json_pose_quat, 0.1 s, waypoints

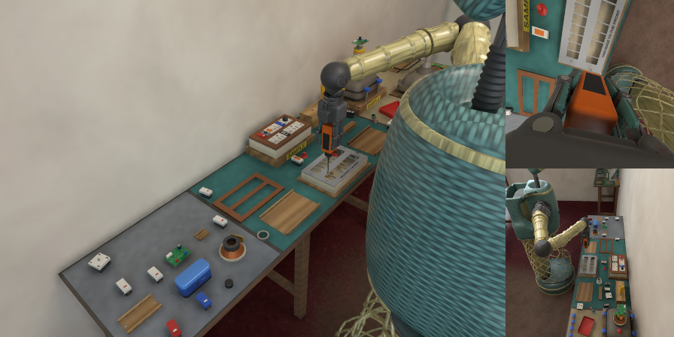R 451 -365 222, 0 0 -100, -98 19 0, 41. Camera 63 655 933, 46 -65 -61, -84 -54 -6
{"arm": {"position": [0.451, -0.365, 0.222], "rotation": [0.001, -0.637, 0.771, 0.002], "gripper": 0.041}}

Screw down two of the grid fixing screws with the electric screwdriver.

{"arm": {"position": [0.450, -0.366, 0.205], "rotation": [0.001, -0.636, 0.771, 0.004], "gripper": 0.025}}
